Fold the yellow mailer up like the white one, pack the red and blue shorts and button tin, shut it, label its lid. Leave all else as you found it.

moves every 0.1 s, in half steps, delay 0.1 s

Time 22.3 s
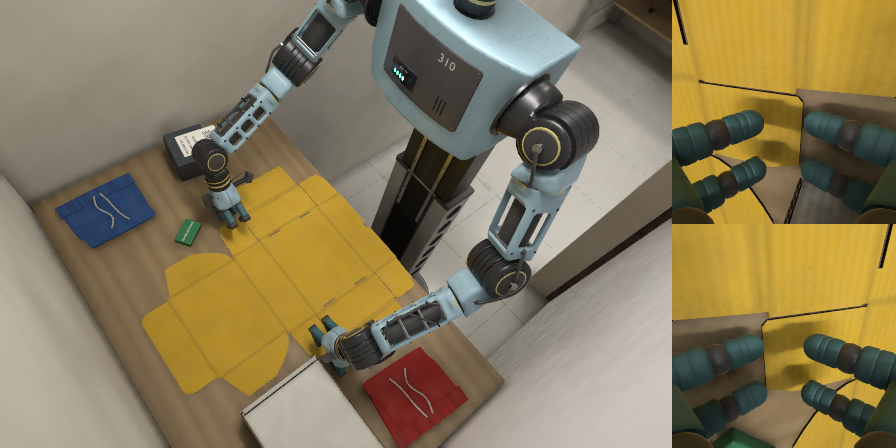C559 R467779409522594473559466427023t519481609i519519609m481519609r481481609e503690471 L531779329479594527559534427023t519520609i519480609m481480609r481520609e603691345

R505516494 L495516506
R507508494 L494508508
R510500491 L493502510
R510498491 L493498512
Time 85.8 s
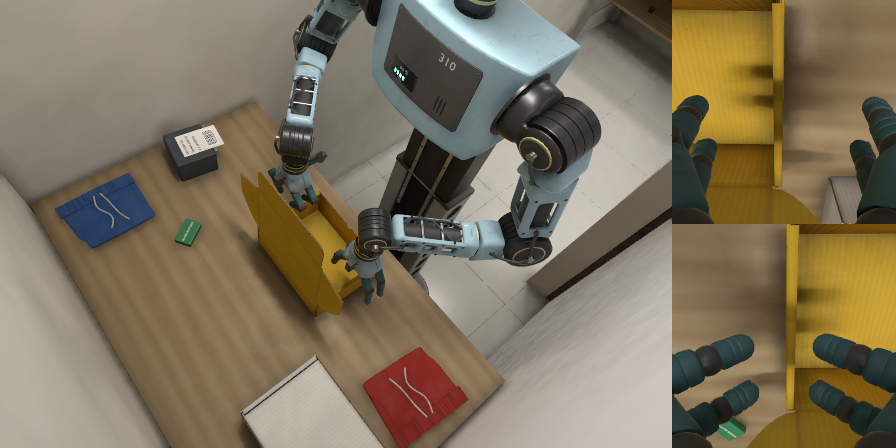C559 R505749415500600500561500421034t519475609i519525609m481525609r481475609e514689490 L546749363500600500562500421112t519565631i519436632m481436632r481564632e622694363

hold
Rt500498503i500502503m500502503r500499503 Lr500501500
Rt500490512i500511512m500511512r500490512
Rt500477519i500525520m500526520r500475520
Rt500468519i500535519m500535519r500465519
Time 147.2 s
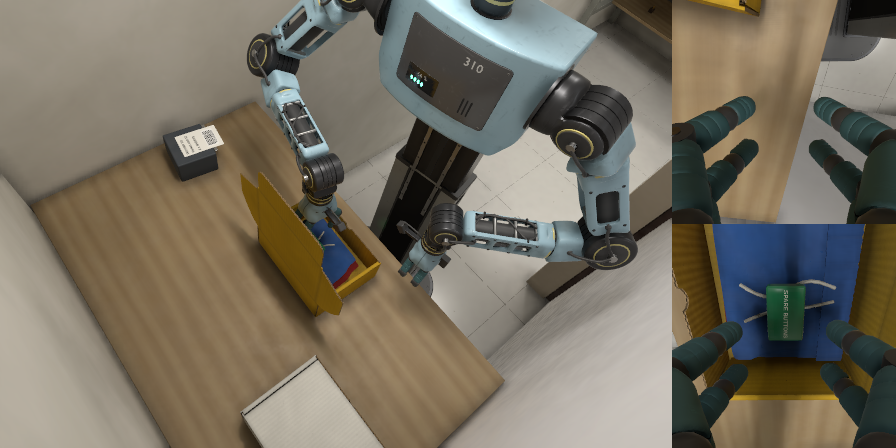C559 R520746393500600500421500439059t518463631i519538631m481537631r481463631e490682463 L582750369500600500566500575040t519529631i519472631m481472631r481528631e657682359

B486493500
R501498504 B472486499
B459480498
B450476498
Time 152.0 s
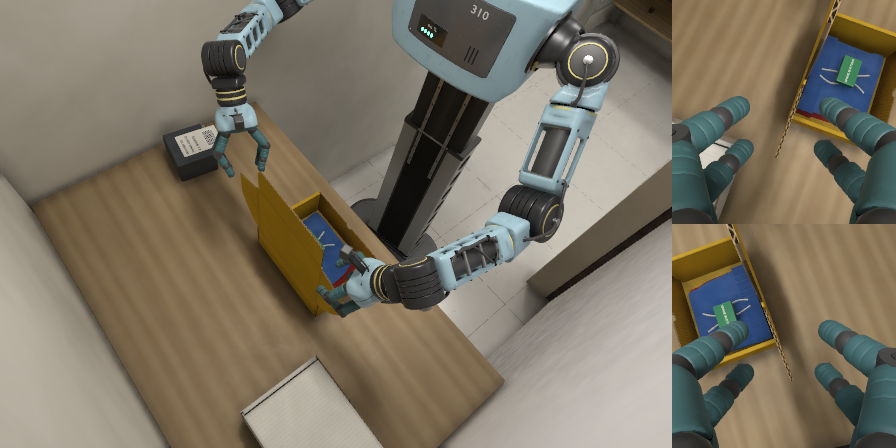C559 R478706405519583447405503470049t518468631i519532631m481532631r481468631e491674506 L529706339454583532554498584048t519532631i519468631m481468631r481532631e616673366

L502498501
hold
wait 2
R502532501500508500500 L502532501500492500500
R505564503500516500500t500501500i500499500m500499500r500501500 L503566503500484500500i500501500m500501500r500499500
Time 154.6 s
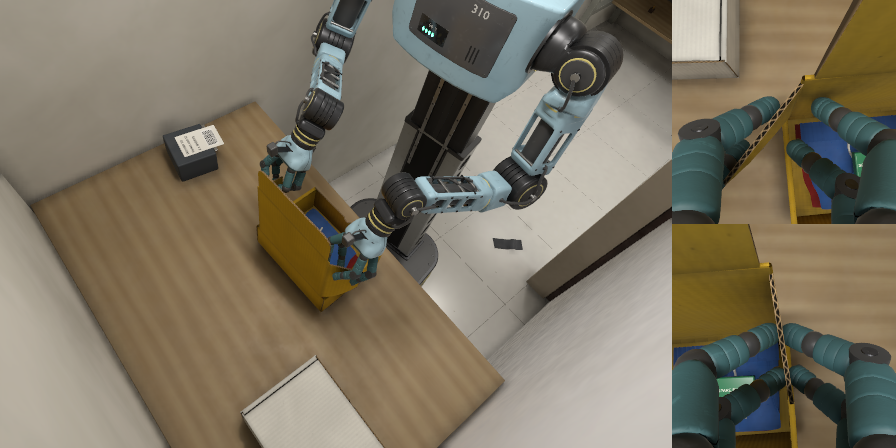C559 R495723403454583469444500583000t518490628i519505626m481510628r481496626e528695493 L531723356458584464435500576021t518526631i519489632m481465631r481508631e624695401

R518500482502530501500i500486492 L486500517498468501500t500496499i500510496m500510499r500493497
R512500490t500501500i500490495m500490496r500508496 L491500511500484500500t501490498i500520490m500519496r500486492
R502500501500496500500t500498501i500493496m500494498r500505497 L499500502500502500500t501486496i500528485m500526493r500480487
R497500511500482500500t500497501i500495498m500497499r500503499 L507500494502516499500t501488496r500485490
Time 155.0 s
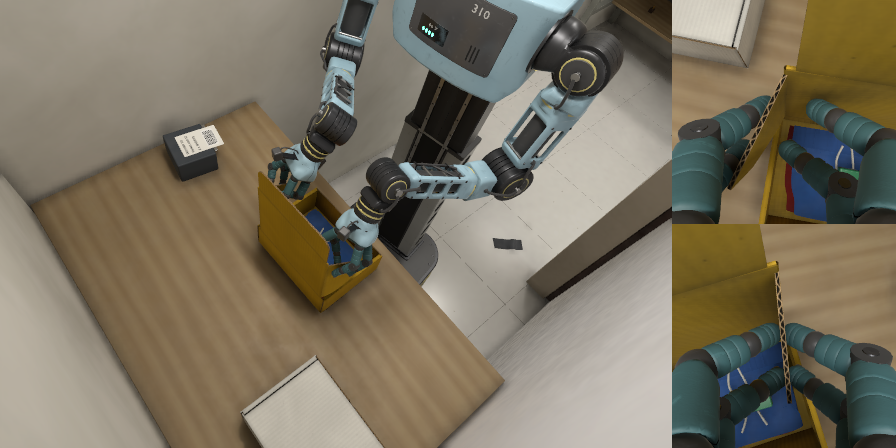C559 R496723401449583478459499591000t518491628i519506626m481510628r481495626e531696487 L530723357465583457423501563015t518520629i519489632m481475630r481499627e620695404

R492500517500474500500t500499500i500498499m500499499r500501499 L513500488500524500500t500501502i500492500m500504502r500521506
R488500522500470500500i500499500m500501500r500500499 L514498485500528500500t500509504i500482501m500499503r500531506
R486494525502470499500t500499500i500502500m500503500r500498500 L518492482500528500500t500510504i500478501m500499503r500535506
R487486527500472500500t500500499i500500499m500500499r500499500e465492546 L522484483500528500500t500510502i500484501m500496502r500520502
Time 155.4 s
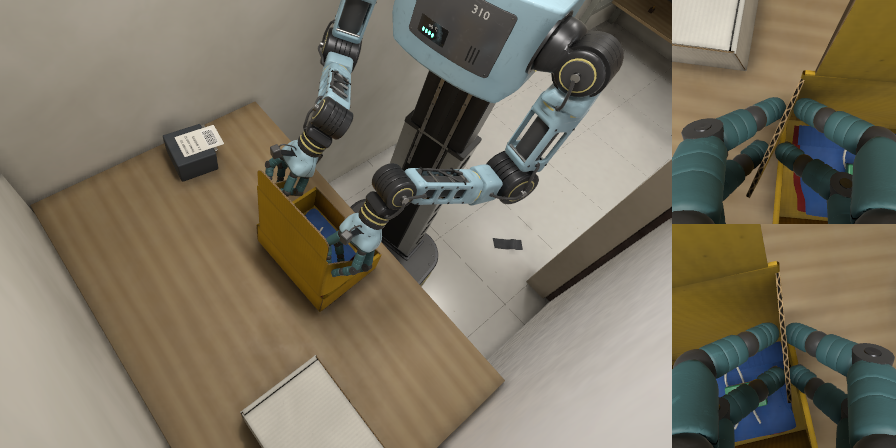C559 R494723404453583470446500584003t518489628i519508627m481512629r481494626e528695494 L532723355460583462433501574021t519519631i519482631m481479631r481519631e625695401

R494468531500474500500t500498500i500502500m500501500r500497501 L530468487502526501500t500509501i500494500m500496501r500506500
R506452536500476500500t500495501i500506501m500504500r500493502 L536450496501526502500t500509501i500496501m500494501r500501500
R519432542499476498500t500487502i500513503m500511501r500486503 L545432505500524500500t500503500i500498500m500494500
R526424545499478498500t500485502i500515504m500514501r500485504 L548424515500522500500m500497499
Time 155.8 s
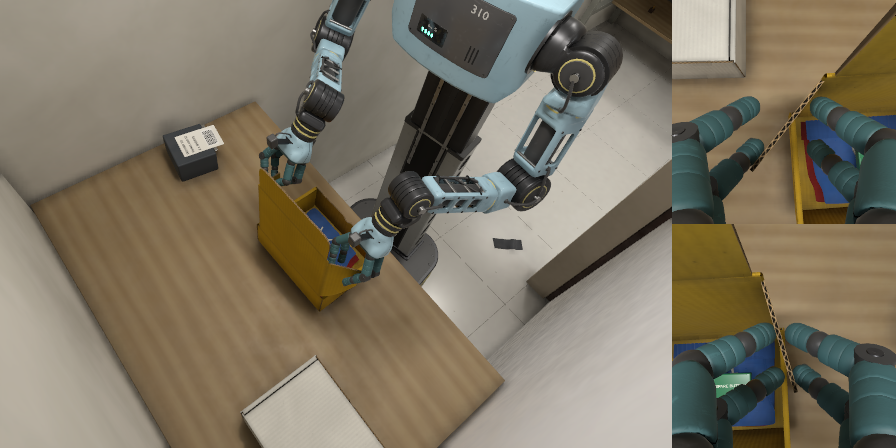C559 R494718408458583464435500576009t518485629i519511627m481516629r481490627e524694502 L536718353454583469443500582038t519528632i519475631m481475632r481526631e631694396

R522442533500484500500t500490502i500512503m500513501r500487503 L537442514500516500500t500498499i500499500m500500499
R512468519i500508502m500506501r500491502 Lm500501499
Ri500505501m500501501
Rr500497501 L500498500
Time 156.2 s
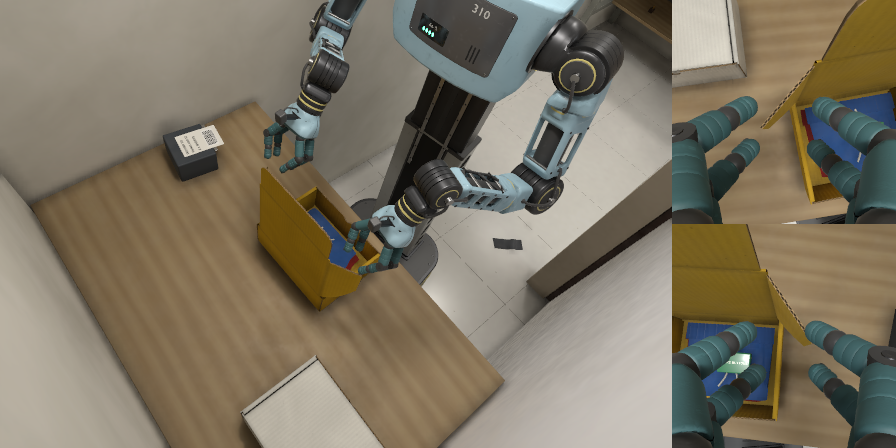C559 R497709413461583460429500570035t518473631i519524631m481528631r481476630e523693505 L542709355451583473451500587037t519527631i519473631m481473631r481526631e634693395

R500500500
hold
Rr500499500
hold
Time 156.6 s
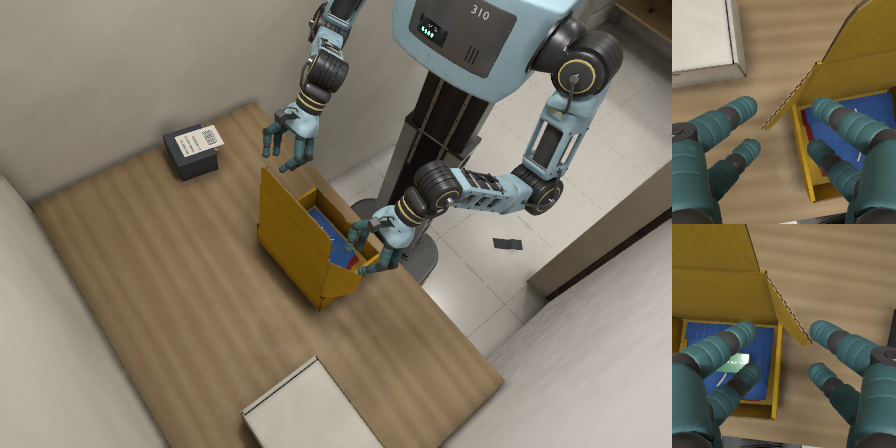C559 R497709413461583461429500570037t518473631i519526631m481527631r481474631e523693505 L542709355452583473451500587037t519527631i519473631m481473631r481526631e634693395

L503498503
R502500501
hold
L502498501
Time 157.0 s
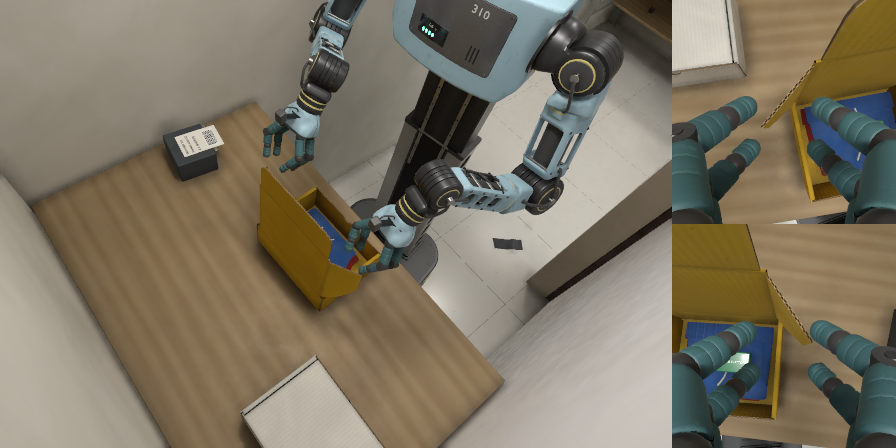C559 R497709413461583461429500570037t518473631i519526631m481527631r481473631e523693505 L542709355452583473451500587037t519527631i519473631m481473631r481526631e634693395

hold
hold
R488490503507492488500t500497500i500504500m500503500r500497500 L499494504494504495500t500502500i500498500m500498500r500503500e498496486
R476480505511484474500 L495488510490510493500
R464470506513478465500r500497500e456492463 L491484513487514491500m500498500
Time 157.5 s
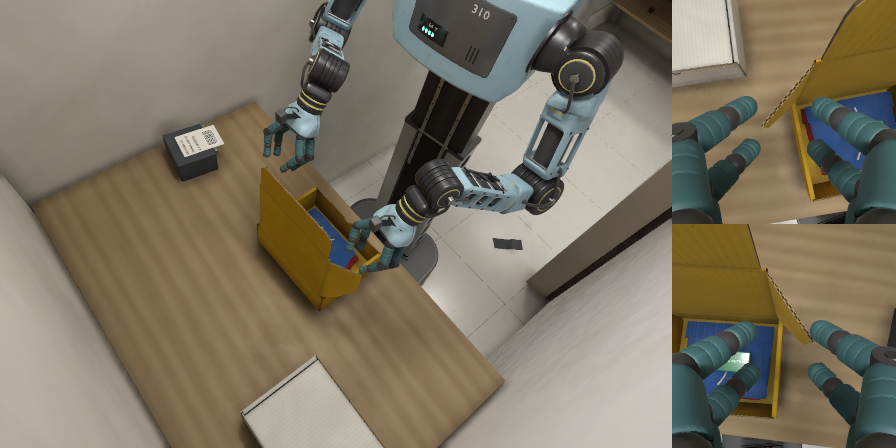C559 R497708414465585461427501569039t518472631i519527631m481528631r481472631e521693503 L542708355452583472452502588039t519528631i519473631m481473631r481527631e634693393

R460468507510474464500e454488465 L490482515485518492500r500501500
R459468510504472463500e457486473 L492480515485518492500
R460470512498470465500 L492480517484518494500
R458472512490468467500 L492480517484518496500
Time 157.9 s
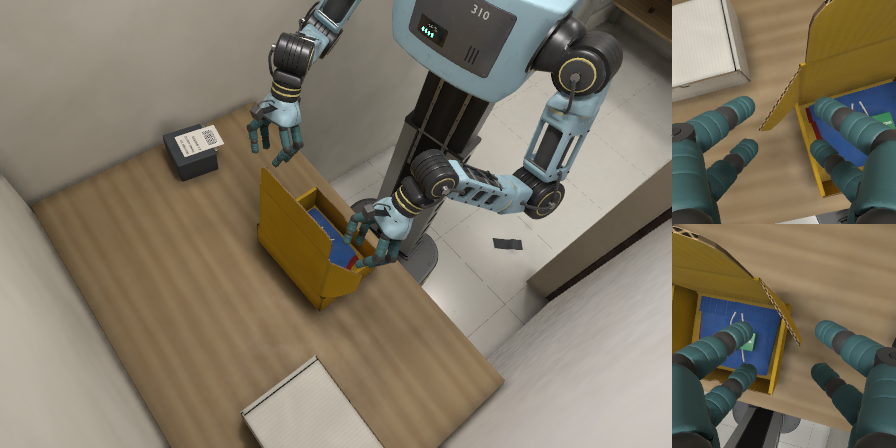C559 R490703414490592462419514557043t518470631i519530631m481529631r481470631e514691499 L540705358454583469461512591041t519529631i519472631m481472631r481529631e633692391

R458474512483468472500e462482505 L492480517486518496500
R458478512479466477500e458478521 L490480515486518496500
R458480512476466482500e465478523 L490480515486520494500
R458484514471466488500e478486519 L490482515484520496500
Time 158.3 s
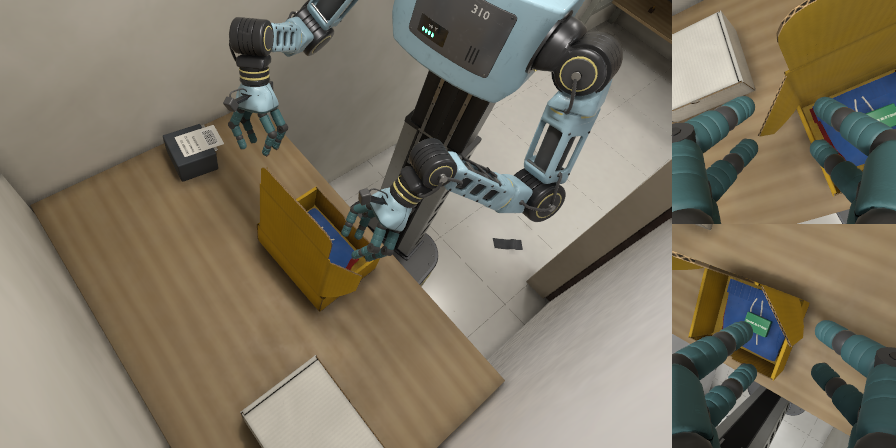C559 R483699416513588455414532539043t518470631i519530631m481530631r481470631e508688501 L538702360452582467471521593041t519529631i519472631m481472631r481529631e632691388

R462488513468468491500e489492514 L490482515484520496500
R468492511468468497500 L492482515484518496500
R471494508467468501500 L492482515484518496500
R473498508466468506500 L490484515486518496500
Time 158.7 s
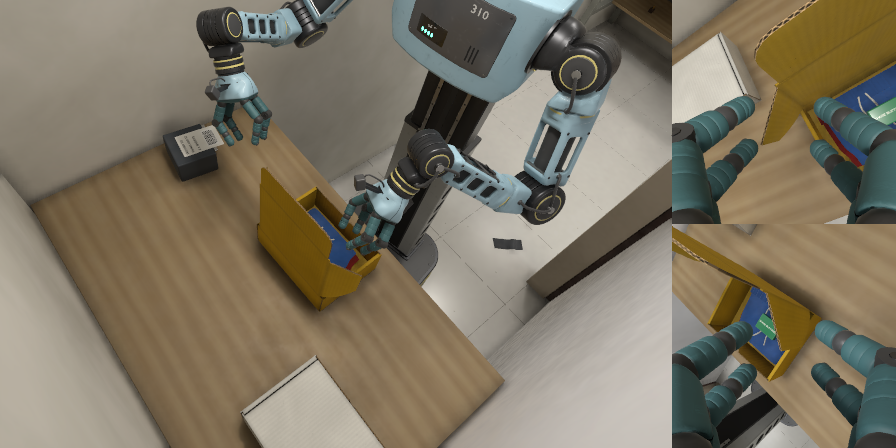C559 R477697418527578444410542514043t518470631i519530631m481530631r481470631e506687503 L536699363451580465483530594041t519529631i519472631m481472631r481529631e631690386

R474502505467470508500 L489484514486518496500
R476504505468470511500 L487484514486518494500
R480504504469470515500 L489486514484518494500
R482506503470470519500 L489486514484518494500
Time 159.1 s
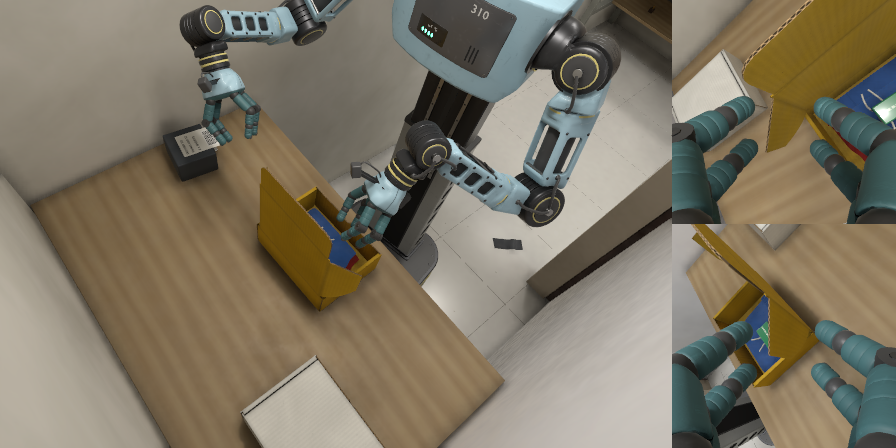C559 R472697419535568435408538490043t518470631i519530631m481530631r481470631e506686503 L534696365450578463494539592041t519529631i519472631m481472631r481529631e629689384

R486508502471470521500 L489486514484518494500
R489510499473470522500 L487486514486518494500
R491510496474470526500 L487486512486518494500
R493512496477470528500 L487488512486518494500
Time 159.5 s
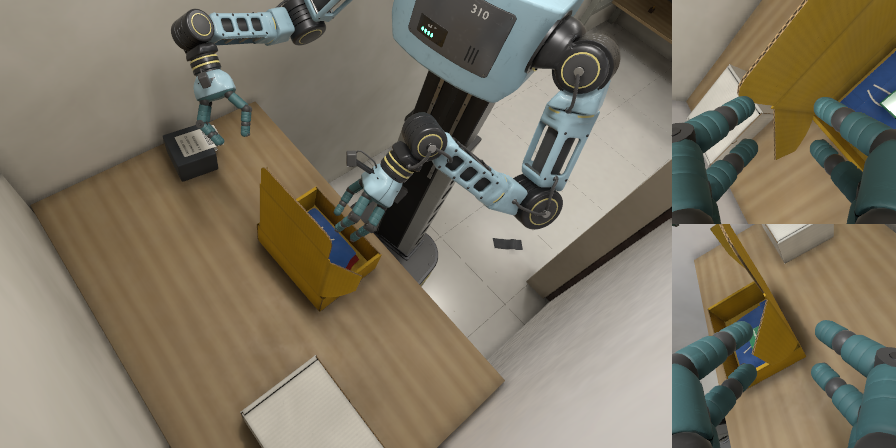C559 R470699419540561431408523468043t518470631i519530631m481530631r481470631e505686503 L531694367449577462505547588041t519529631i519472631m481472631r481529631e627688382

R494514495477470530500 L487488512485518492500
R496516495480470531500 L487488512483518492500
R498516492482470532500 L485488513483518492500
R500516492485472534500 L485488513486518494500
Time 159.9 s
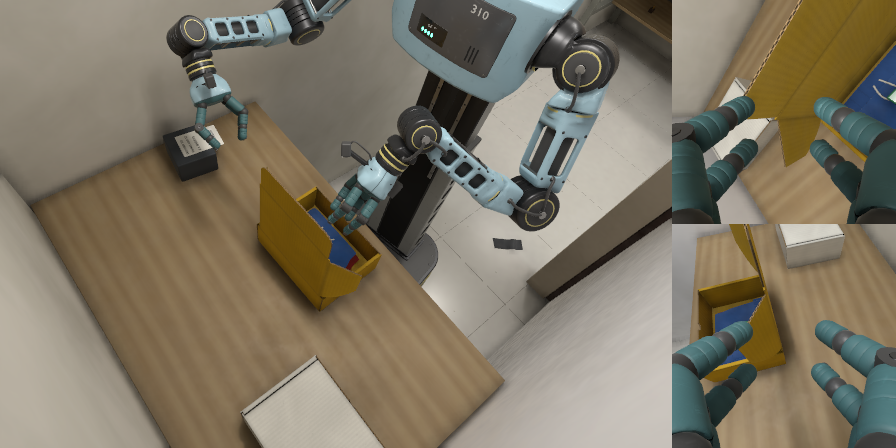C559 R468702417542559431415499448043t518470631i519530631m481530631r481470631e504685502 L528692369448575459517556581041t519529631i519472631m481472631r481529631e624686380

R502516491487472533500 L485488513485516492500
R504518491489472534500 L484488511485516492500
R505520488492472536500 L484490511483516492500
R508520485495472539500 L484490511483518492500
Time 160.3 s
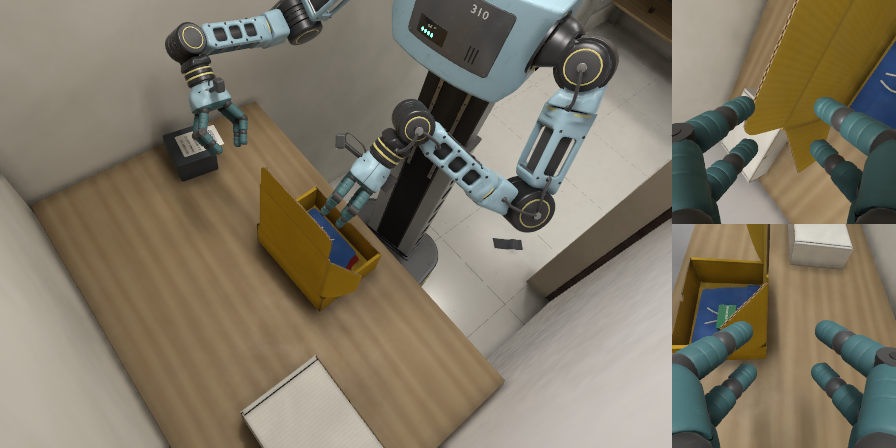C559 R468705416541562433427479435043t518470631i519530631m481530631r481470631e503685502 L525690371447574458528562573041t519529631i519472631m481472631r481529631e620685378

R508522485499474538500 L482490511483518492500
R511522482501474539500 L482490509485516492500
R511522482505474538500 L480490510485516492500
R513524480509476539500 L480490510483516492500
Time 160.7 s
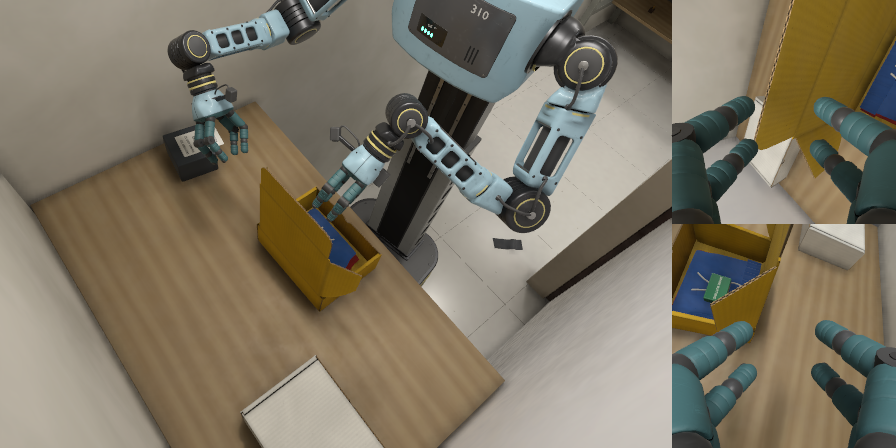C559 R469709413537570439442466426043t518470631i519530631m481530631r481470631e501684501 L522689373447572456537566565041t519529631i519472631m481472631r481529631e616683376

R515524479514478540500 L480490510483516492500
R516524477518480539500 L478490509484516494500
R518524476521482537500 L476490509484516494500
R517526474527488534500 L471488508482514495500
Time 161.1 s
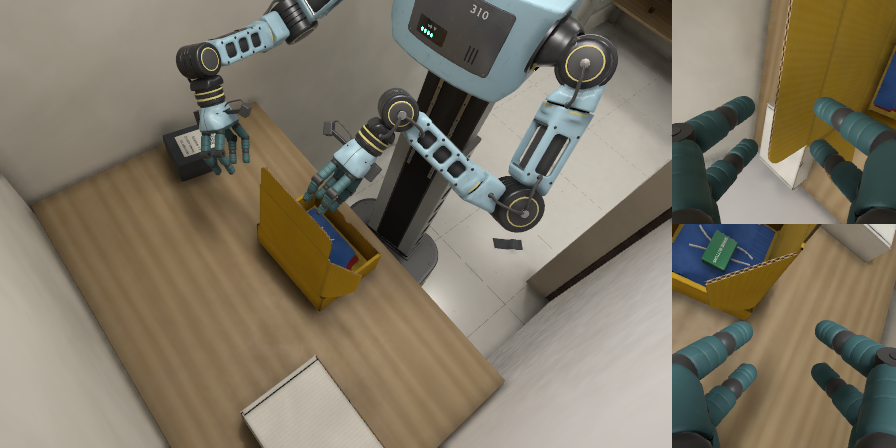C559 R471714410527582449461461416043t518470631i519530631m481530631r481470631e499683498 L518687374446570454545570555041t519529631i519472631m481472631r481529631e612681375

R517524474529492529500 L471488507482512495500e472482489
R513516481523496520500 L481492506487508498500
L490496503
L501498502498502501500
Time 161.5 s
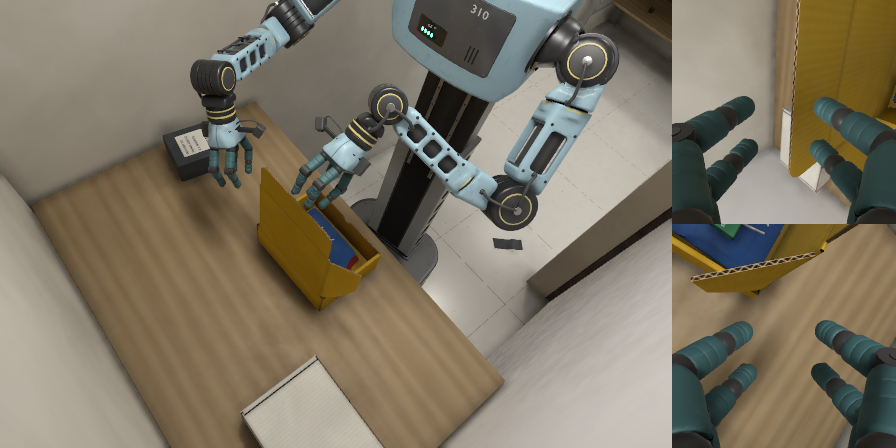C559 R472718406515592464471469409043t518470631i519530631m481530631r481470631e497682494 L513686375445567451551574545041t519529631i519472631m481472631r481529631e608679374

R504498501
hold
hold
hold
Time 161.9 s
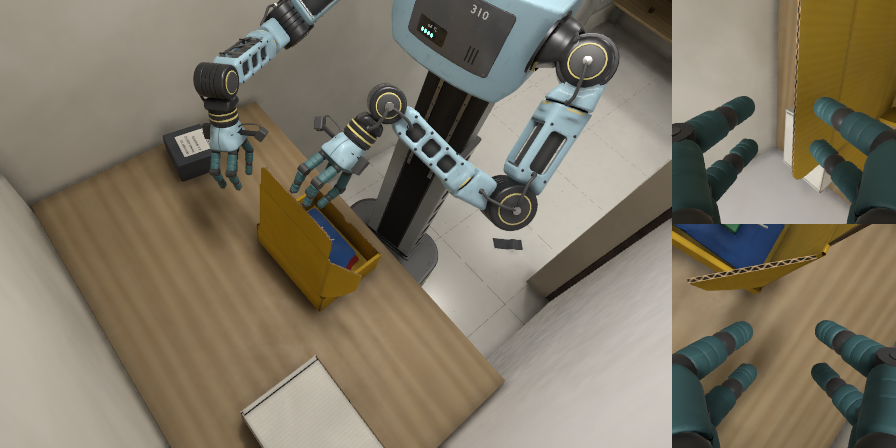C559 R473718406515592464471469409043t518470631i519530631m481530631r481470631e497682493 L513686375444567451551574544041t519529631i519472631m481472631r481529631e608679374

hold
R504498499 L503500497
R504498499
hold
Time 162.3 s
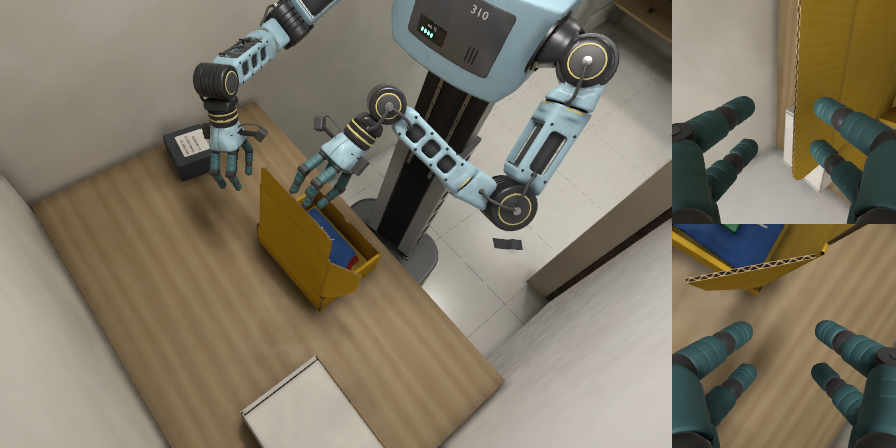C559 R473718406515592464471469409043t518470631i519530631m481530631r481470631e497682493 L513686375444567451551574544041t519529631i519472631m481472631r481529631e608679374

hold
hold
L491536492
L483568484
L487582485
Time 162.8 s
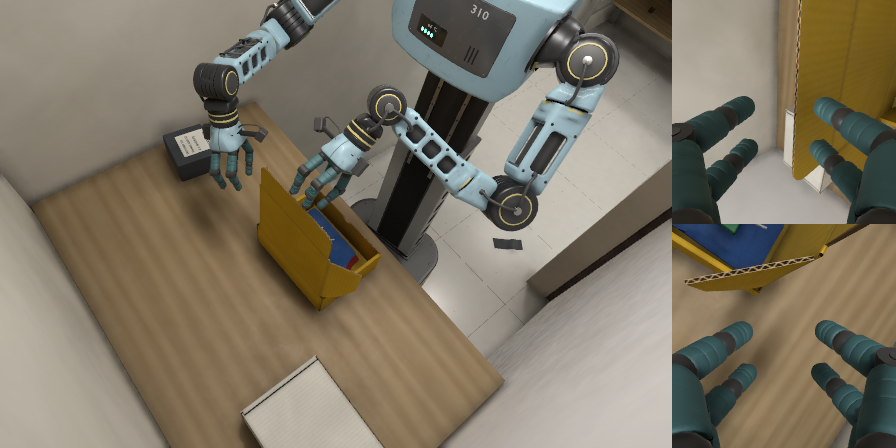C559 R473718406515592464471469409043t518470631i519530631m481530631r481470631e497682493 L511690374444567451551574544041t519529631i519472631m481472631r481529631e609679375

L498566494t500495500i500505500m500505500r500495500
L509540504
L516518512499500502500i500505500m500505500r500495500
R502498501 L519506513t500496500i500505500m500505500r500495500
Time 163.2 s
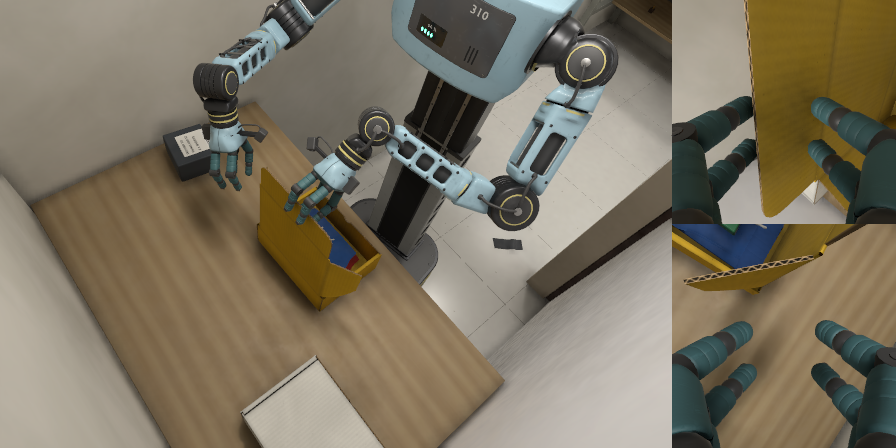C559 R473718405515592464471469409043t518470631i519530631m481530631r481470631e497682493 L511699373444567451550574544032t519524631i519476631m481476631r481525631e612682376

L519502515t500496500i500505500m500505500r500495500
L519502513499500502500t500496500i500505500m500505500r500495500
L519504513t500496500i500505500m500506500r500495500
L519506513497500503500t500496500i500505500m500506500r500495500
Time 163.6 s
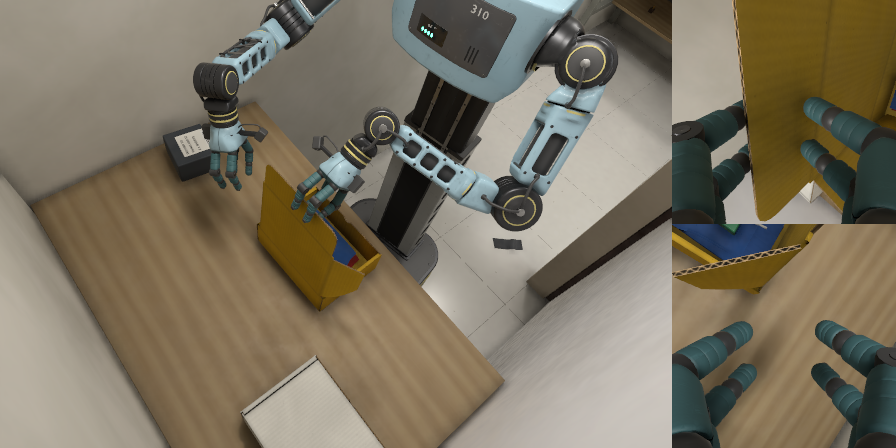C559 R473718406515592464471469409043t518470631i519530631m481530631r481470631e497682493 L513700375443566451550575543024t519520631i519480631m481480631r481520631e615683377

L517508514495500504500t500496500i500505500m500506500r500495500
L517512514493500506500t500496500i500505500m500501500r500495500
L516512512492500509500t500496500i500505500r500495500
L516516512486500517500t500496500i500505500r500495500e531506499
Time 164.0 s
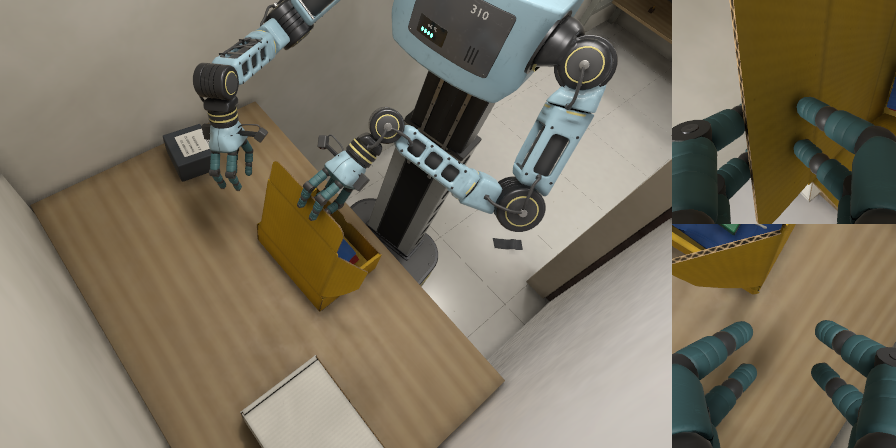C559 R473718406515592464471469409043t518470631i519530631m481530631r481470631e497682493 L516701377442563449548578541015t519516631i519485631m481484631r481515631e618684377

L518522511478500525500t500496500i500500499r500501500
L515524510472500533500t500496500i500499499r500502500
L510526507469500536500t500501500i500504499m500503499r500499500
L507528504469502536500t500496498i500515495m500513495r500489496
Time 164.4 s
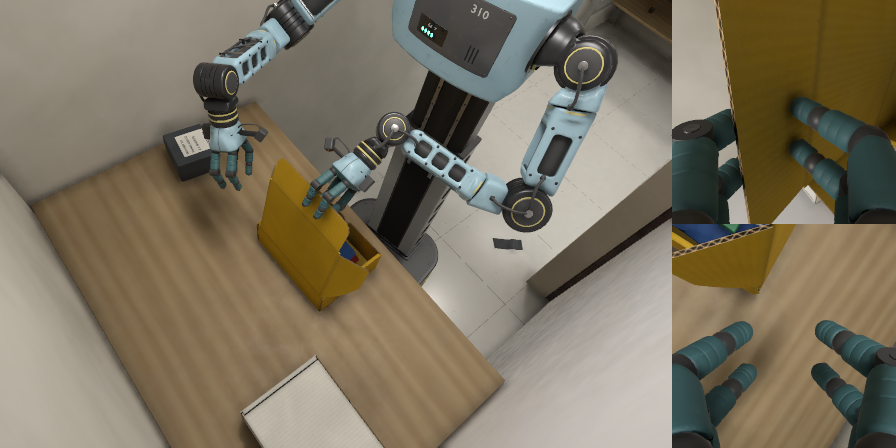C559 R473718406515592464471469409043t518470631i519530631m481530631r481470631e497682493 L518704379434547442535588531012t519511631i519483631m481482632r481514631e624686379

L504530501467502537500t500491496i500525490m500523490r500480491
L499530496467500537500t500487494i500528487m500526488r500477488
L493528492467500537500i500521490m500518492e496508514
L491530490467500537500r500482491e483506513
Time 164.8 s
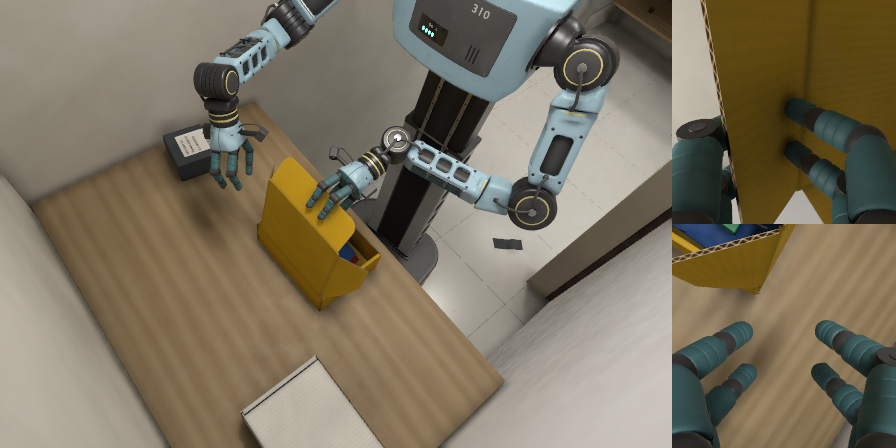C559 R473718406515592464471469409043t518470631i519530631m481530631r481470631e497682493 L518707379427521436516598514000t519507628i519491629m481490629r481507629e627688382

L490532488466500535500
L488532489468500534500t500494497i500521489m500518491r500485492
L488532487472500531500t500495498
L485528486476502526500i500522488
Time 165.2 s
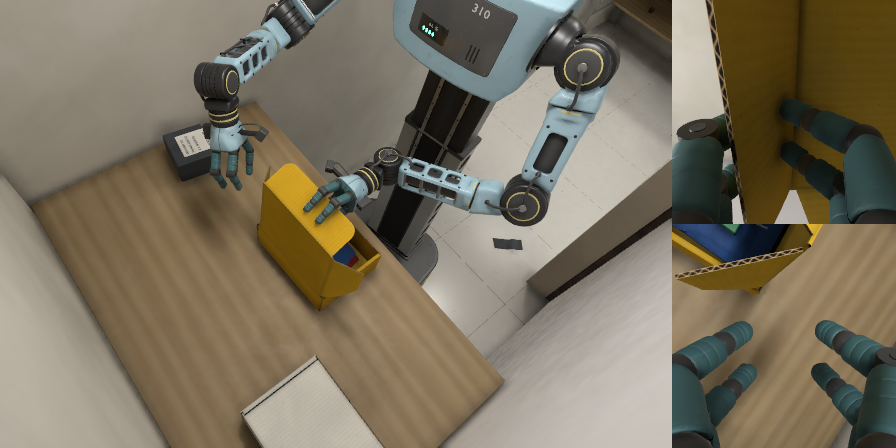C559 R473718406515592464471469409043t518470631i519530631m481530631r481470631e497681493 L516711378425493434495600496000t519504627i519490630m481490629r481504628e622689385

L485522486481502520500
L491514490i500520489
Lt500495498i500515493m500512495r500489494
L505500503503500495500t500498499i500505498m500504498r500496498
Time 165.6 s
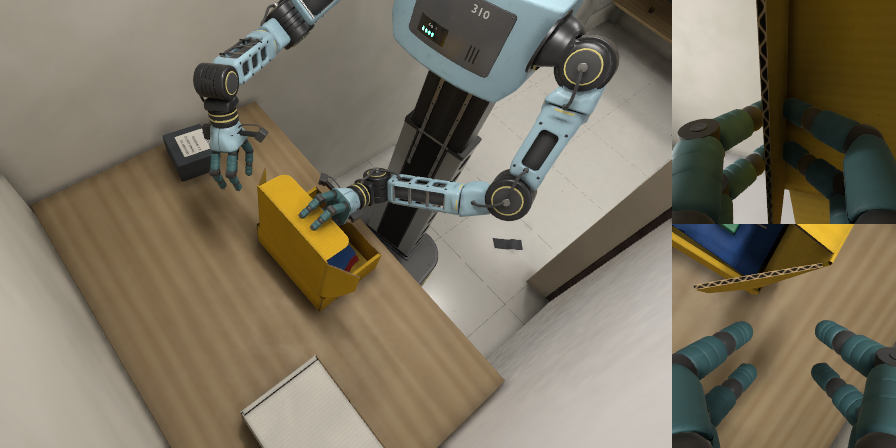C559 R473718406515592464471469409043t518470631i519530631m481530631r481470631e497681493 L514714376426478436483597486000t519505628i519491629m481491629r481505629e617689387

L511494509507500490500t500501500i500499500m500499500r500501500
L516490512513498486500t500503500i500497500m500497500r500503500
L522486517514498483500t500505500i500496500m500495500r500505500
L544476535519500478500t500510502i500493500m500492501r500511501
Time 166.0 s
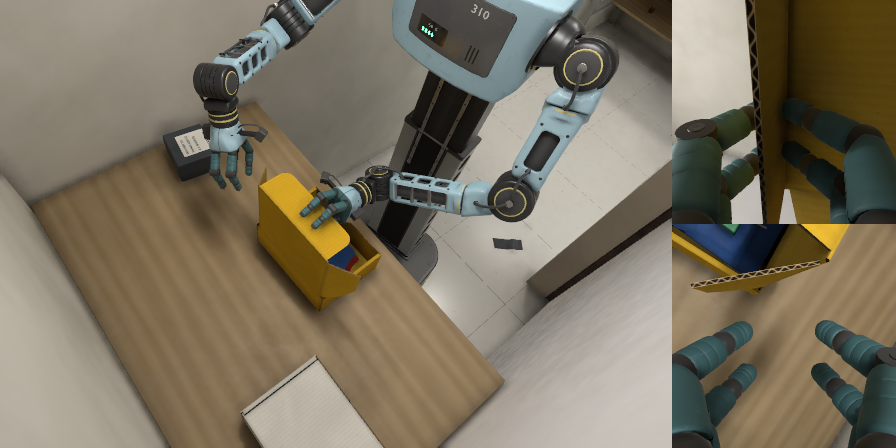C559 R473718405515592464471469409043t518470631i519530631m481530631r481470631e497682493 L515713377425485435488599490004t519507628i519487630m481487629r481507629e621689385

L567464557525500472500t500510502i500493500m500491501r500511502
L587454575530500466500t500508502i500493500m500491501r500509502e579498493
L588450574528500467500i500495500m500496501
L563462552520500475500t500503501i500497500m500501501r500503501
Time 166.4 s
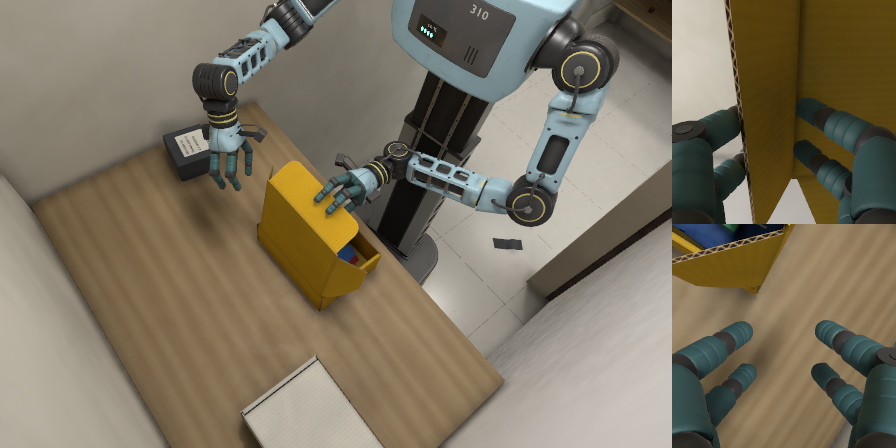C559 R472718406515592464471469409043t518470631i519530631m481530631r481470631e497681493 L526708386425507435505600505023t519517630i519479631m481478630r481517630e634689384

L533480528i500500501
Li500502500m500503500
Li500503500
hold
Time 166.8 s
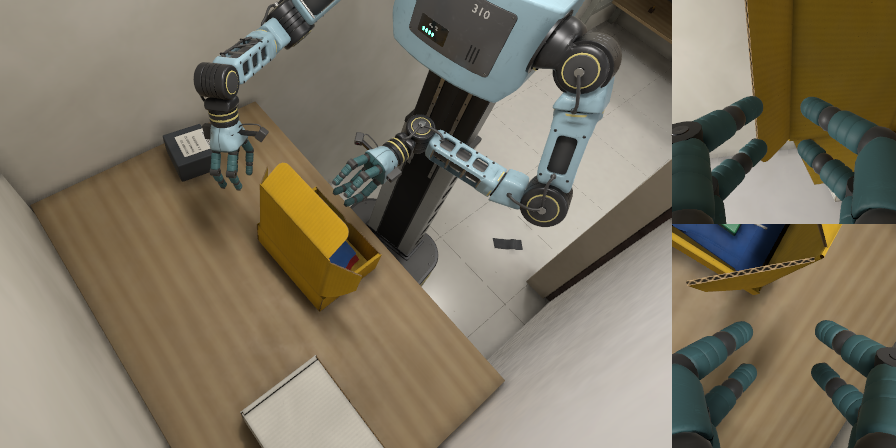C559 R473718406515592464471469409043t518470631i519530631m481530631r481470631e497681493 L532704391426518436514598511025t519519631i519478631m481479631r481519631e636689385

hold
hold
hold
L503498503
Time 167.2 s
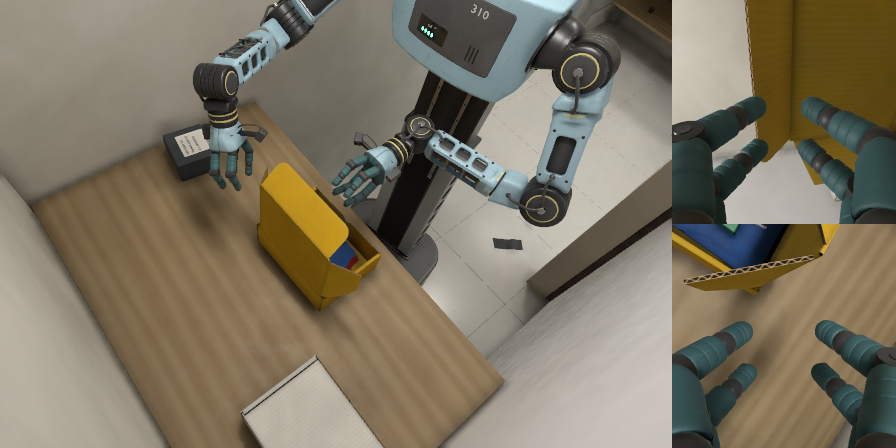C559 R473718406515592464471469409043t518470631i519530631m481530631r481470631e497681493 L532704391426518435513598511024t519520631i519480631m481480631r481519631e636689385

hold
hold
hold
L503486482504500486500t500506500i500494500m500494500r500507500
L504472463509500472500t500511500i500490500m500490500r500511500
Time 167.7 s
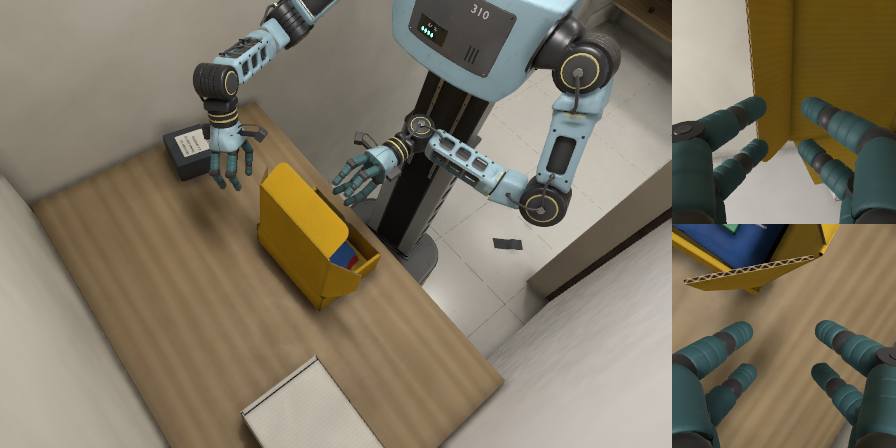C559 R473718406515592464471469409043t518470631i519530631m481530631r481470631e497681493 L532704391426519435515598512025t519521631i519479631m481479631r481520631e637689385

L503460447514502463500
L502456443515504460500t500506500
L500452442517504458500
L499452440517504458500e468472453
